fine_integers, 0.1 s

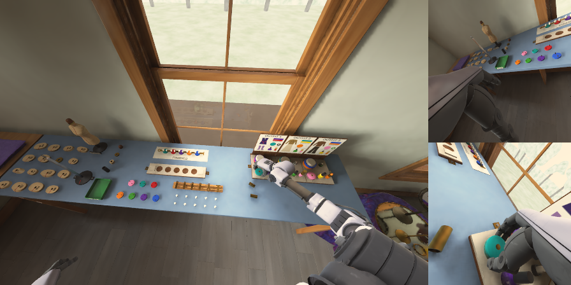R 367 -522 31, 0 -1 -100, 100 -2 0, 44, tips 15 15 125, 23 75 125, 5 74 126, -12 43 55, -28 40 51. L 430 400 239, 0 0 -100, -100 0 0, 96, tips 15 12 123, 26 -105 124, 5 -106 125, -16 -106 122, -40 -102 103. Base. Camera 219 -43 908, 47 -35 -81, -59 -81 0
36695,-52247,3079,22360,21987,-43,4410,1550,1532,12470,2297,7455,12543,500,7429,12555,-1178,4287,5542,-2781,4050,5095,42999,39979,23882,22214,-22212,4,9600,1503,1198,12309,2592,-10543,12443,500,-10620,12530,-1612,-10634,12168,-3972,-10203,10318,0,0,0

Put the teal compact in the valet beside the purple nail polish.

36703,-52250,2929,22344,21976,-30,3021,1550,1628,12470,2297,7455,12547,500,7379,12555,-1168,4291,5534,-2763,4060,5096,42991,39989,23892,22211,-22209,6,9600,1500,1194,12310,2592,-10539,12445,500,-10616,12531,-1612,-10633,12168,-3972,-10201,10319,5,-6,0
